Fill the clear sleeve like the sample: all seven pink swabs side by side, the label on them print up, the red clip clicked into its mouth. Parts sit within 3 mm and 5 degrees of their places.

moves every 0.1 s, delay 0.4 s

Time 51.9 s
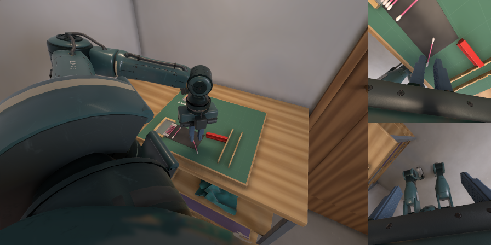C544 R576564252499600500554500416110e608519183 L508612349499600499598501521017e435542350 E558543

L501517501
L500521501
L500519501
L500513500
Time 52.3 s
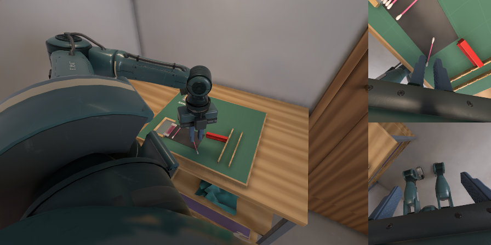C544 R576564252499600500554500416110e608519183 L508612349500600500598500522017e435542350 E558543

L500506500
hold
hold
L501500500500500500483
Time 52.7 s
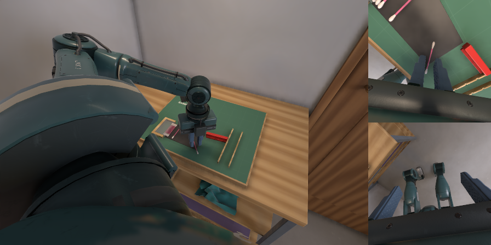C544 R576564252499600500554500416110e608519183 L508620349500600500598500522017e437542351 E558543

hold
L500500500
hold
L500499500
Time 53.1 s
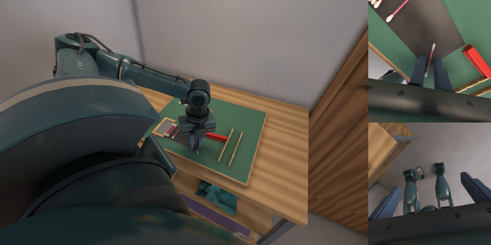C544 R576564252499600500554500416110e608519183 L508621349500600500598500521015e437542352 E558543

L500496500
L500491500500501500500
L496485504499506500500
L492482509499512500500
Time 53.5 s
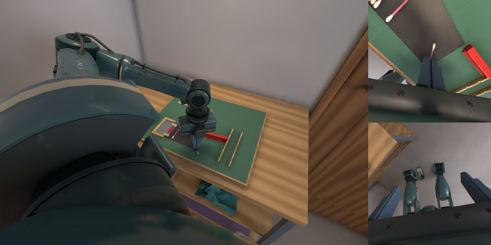C544 R576564252499600500554500416110e608519183 L508621349500600500598500522001e438542352 E558543

L486487515499521500500
L483494520499528500500
L481499523499531501500
L481501522499531501500
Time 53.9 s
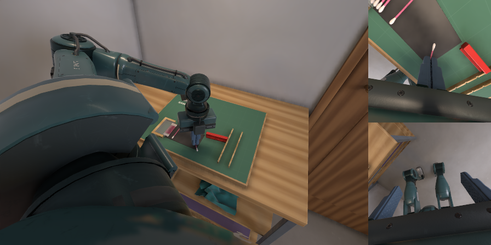C544 R576564252499600500554501416110e608519183 L507616351500600499599500513001e434542350 E558543

L483505519500527500500
L486510515500521500500
L492512509500513500500
L498510503
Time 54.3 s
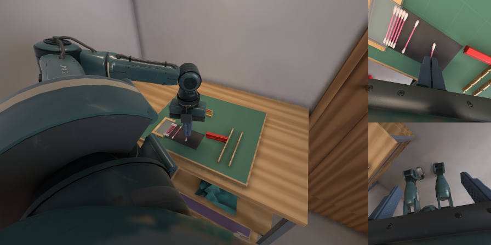C544 R576564252499600500554501416110e608519183 L499614360499600497596500472001e429543346 E558543

L500506500
hold
hold
hold
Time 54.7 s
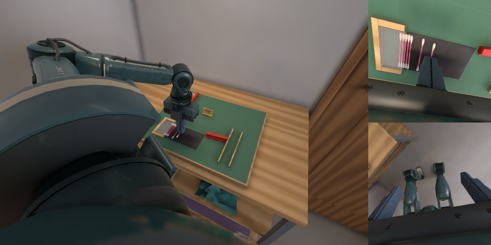C544 R576564252499600500554501416110e608519183 L496618364499600497588500453001e427543345 E558543

L499504501
L497507502
L494506503
L492502504
L491501504
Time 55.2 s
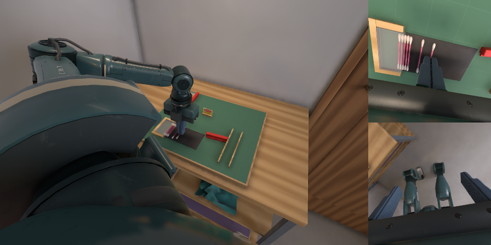C544 R576564252499600500554501416110e608519183 L496619364499600497588500453001e427543345 E558543

L492500504e495503495
Le497504497
L499500501
hold
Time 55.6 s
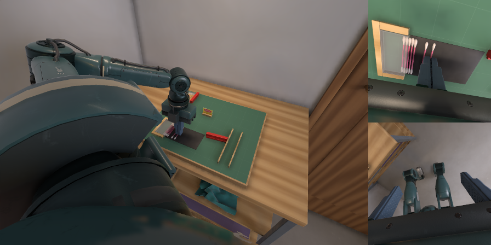C544 R576564252499600500554501416110e608519183 L493621365499600497588500453001e426543344 E558543

hold
L500500500500500500516
hold
hold
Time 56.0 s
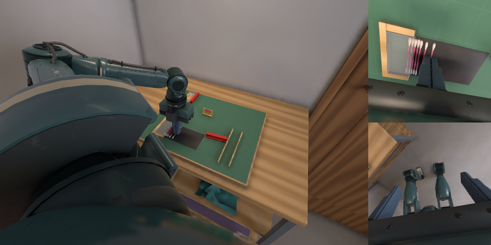C544 R576564252499600500554500416110e608519183 L492621366499600497588500453001e425544343 E558543

hold
L500499500
L500495500
L501489500
L505479503503500499500
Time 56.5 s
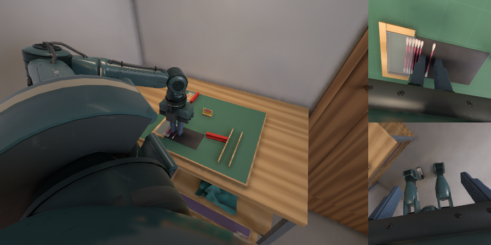C544 R576564252499600500554500416110e608519183 L492621366499600497588500453017e425544343 E558543

L511473508508500496500
L523479517517500491500
L534488525526500487500
L541493528530500484500
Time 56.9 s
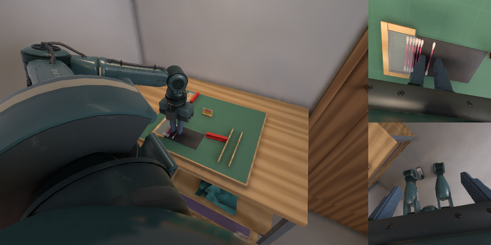C544 R576564252499600500554500416110e608519183 L492618366499600498588500453017e424544343 E558543

L542494528530500484500
L538495525527500485500
L532496520524501487500
L523497514517501490500
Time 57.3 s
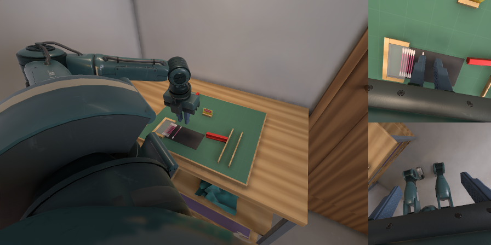C544 R576564252499600500554500416110e608519183 L502611374512596525589501454017e424544343 E558543

L514498508511500494500
L507499505505500497500
hold
hold
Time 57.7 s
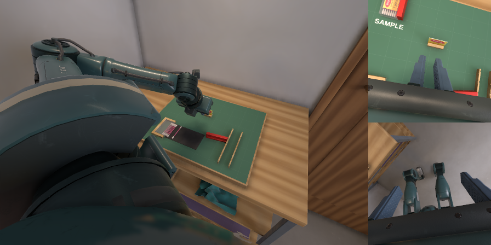C544 R576564252499600500554500416110e608519183 L517609383530577557588501453017e430543347 E558543

hold
hold
L501503501500500500534
L502507503
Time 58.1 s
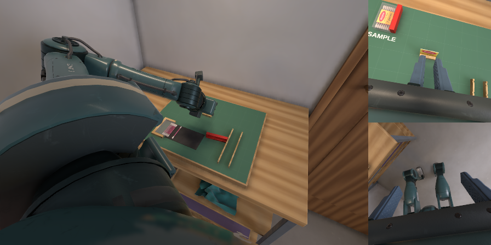C544 R576564252499600500554500416110e608519183 L520608385533571562588500453017e431543348 E558543

L502510505
L502511506
L503511506
L504511506
L503510506
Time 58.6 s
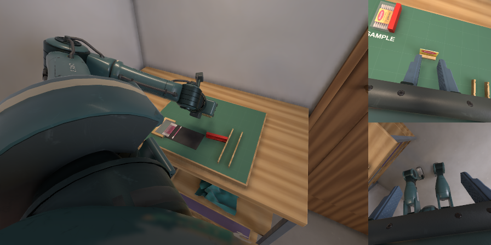C544 R576564252499600500554500416110e608519183 L520610386533571562588500453034e432543349 E558543

L503509506
L503508506
L503506506
L502503503
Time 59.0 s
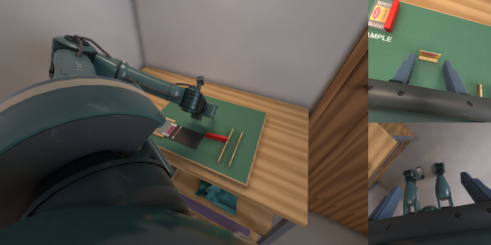C544 R576564252499600500554500416110e608519183 L521615389533571562588500453051e436543351 E558543

hold
hold
L500500500500500500497
L500500500500500500496
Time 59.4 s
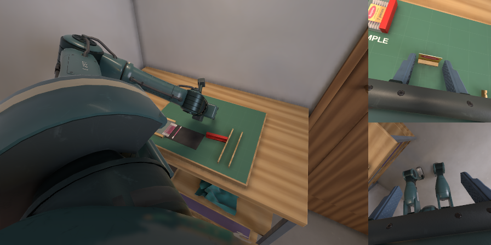C544 R576564252499600500554500416110e608519183 L522618391533571562588500453051e439543352 E558543

hold
L500500500500500500497
hold
L500500500500500500497
hold
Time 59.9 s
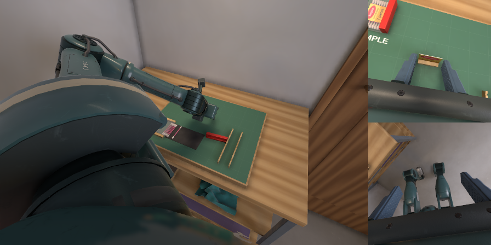C544 R576564252499600500554500416110e608519183 L522618391533571562588500453047e439543352 E558543

L500500500500500500497
hold
hold
L500499500500500500496
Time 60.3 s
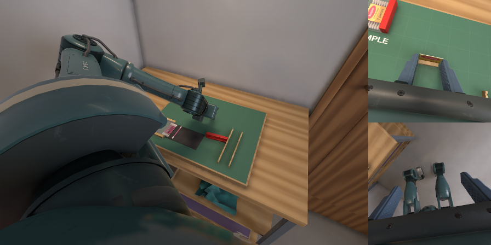C544 R576564252499600500554500416110e608519183 L522618391533571562588500453041e439543352 E558543

L500495500500500500509
L500489500
L498481499498497499500
L494478497494494498500
L487483493486488496500
L480491489479482494500
L478498487475478493500
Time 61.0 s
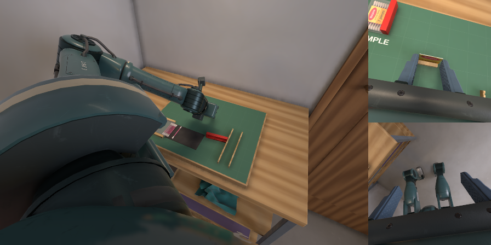C544 R576564252499600500554500416110e608519183 L522615391533571562588500453041e437542351 E558543

L478501486474477492500
L478502485474477492500
L478502485474478492500
L478502485474478492500e485507487
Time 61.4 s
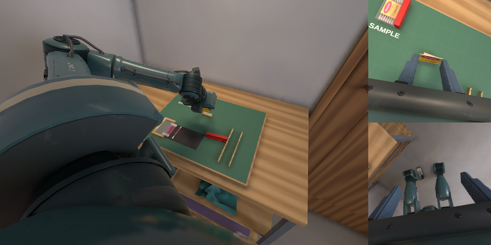C544 R576564252499600500554501416110e608519183 L518609388528580553594488469041e432542348 E558543

L479501485474477492500
L480501484474477492500
L480500485474478493500
L480499485474478492500
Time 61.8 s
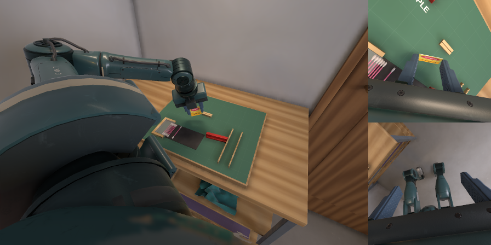C544 R576564252499600500554501416110e608519183 L508609382524593529596473509041e425543344 E558543

L480499485474477492500
L481499485474477492500e487510484
L482501486474478493500
L485508489478481493500
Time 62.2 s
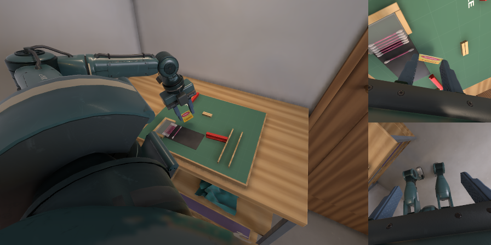C544 R576564252499600500554501416110e608519183 L500609376530595502583473549041e419546338 E558543

L487516492483485495500
L493517495490491497500
L497514498
L500508500
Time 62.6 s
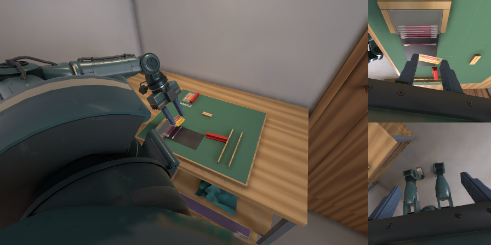C544 R576564252499600500554501416110e608519183 L491610369545586478556492583041e412550330 E558543

L500503500
hold
hold
L500503500
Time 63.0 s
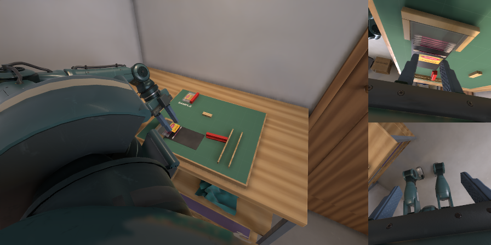C544 R576564252499600500554501416110e608519183 L489616367551581473546501589041e412550330 E558543

L501506500
L501507499500501499500
L501506499
L500504499
